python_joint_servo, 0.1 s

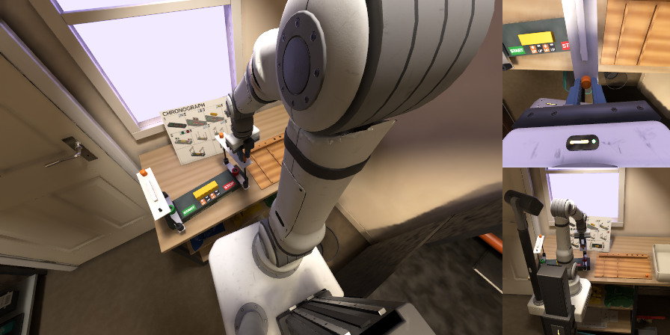R joints 3 -1 134 0 47 -16, 386 -15 279, 0 0 -100, 24 -97 0, 19. Torso joints 554. Base. Head -23 54. Camera -9 121 776, 54 -23 -81, -39 -92 0
arm.servo_j([0.045, -0.024, 2.339, -0.006, 0.826, -0.281])
arm.gripper.move(0.019)
torso.move(0.554)
base.move(0.000, 0.000, 0.000)
head.move(-0.400, 0.939)

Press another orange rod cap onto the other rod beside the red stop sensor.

arm.servo_j([0.045, 0.003, 2.358, -0.006, 0.780, -0.282])
arm.gripper.move(0.000)
